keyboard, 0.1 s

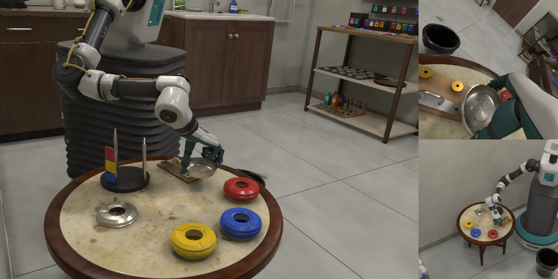R 5 461 927, 1 100 1, 83 -1 56, 92, tips 15 -8 124, 23 100 126, 6 98 126, -10 43 56, -22 42 51. Base. Camera 1030, 2 38 93, 100 -6 0

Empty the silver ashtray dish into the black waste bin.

> a12 f4 s19 x15
